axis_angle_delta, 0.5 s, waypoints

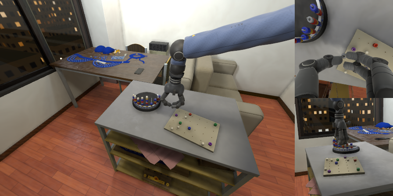R 739 -93 102, 1 0 -100, -9 -100 0, 4, tips 0 -15 158, 15 14 160, -15 9 159. Base. Camera 142 4 624, 79 7 -61, 9 -100 0

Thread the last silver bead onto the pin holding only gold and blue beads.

position: 4.1 10.4 3.7; rotation: 0.00 -0.01 -1.00 37.3; gripper: 0.0; thumb: 0.0 0.2 -0.1; index: 0.0 -0.4 -0.3; middle: 0.0 0.1 0.0
base: 0.0 0.0 0.0
